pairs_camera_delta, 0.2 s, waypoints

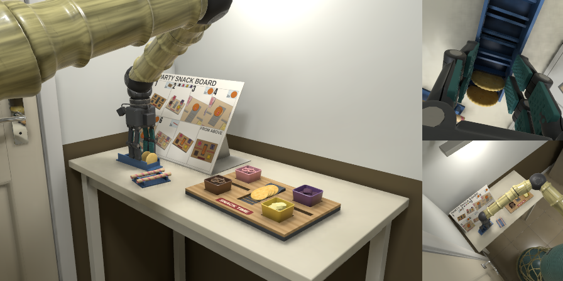R -219 35 1235, -1 96 27, 65 -20 73, 45. Base. Camera 417, 0 -96 -27

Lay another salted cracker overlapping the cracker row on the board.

position x=+1 y=-16 z=-5 rotation rx=+0.0 ry=-0.5 rz=-0.1 grip=-4 | base forward=+0 left=+0 turn_left=+0.0
